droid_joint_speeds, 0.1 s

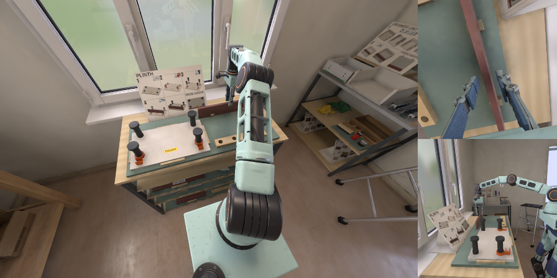R joints 26 64 17 40 -16 77 75, 674 -238 119, 0 0 -100, 100 0 0, 40. Torso joints 426. Base. Head -17 52. Camera -8 112 676, 59 -18 -79, -30 -95 0

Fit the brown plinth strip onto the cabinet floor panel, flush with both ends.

[-0.01, 0.09, -0.02, 0.02, 0.00, -0.12, 0.01, 0.71, 0.000, 0.000, 0.000, 0.00, 0.00, 0.00]
